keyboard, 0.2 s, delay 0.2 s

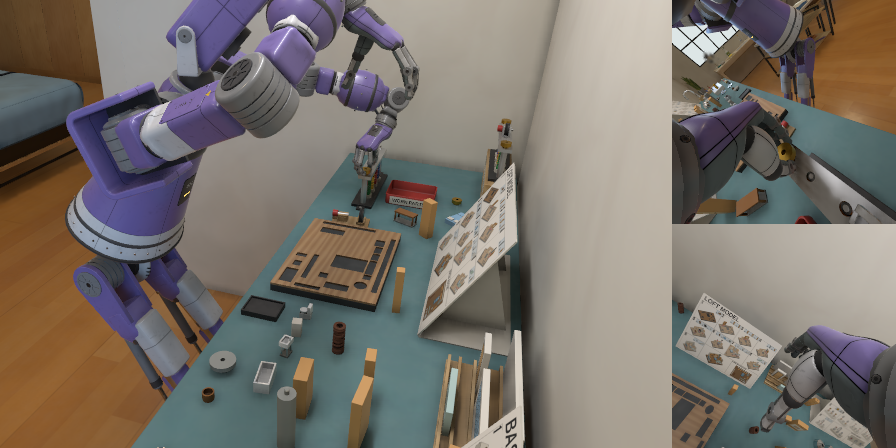R 90 248 997, 0 100 0, 96 0 -27, 96, tips 15 -12 123, 21 106 124, 4 106 125, -13 107 122. L 123 632 1539, 0 100 -1, 66 0 75, 23, tips 15 -27 124, 24 -65 125, 6 -66 125, -10 -43 56. Base. Camera 1552, 3 47 88, 100 -6 0

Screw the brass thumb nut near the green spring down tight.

L> x15
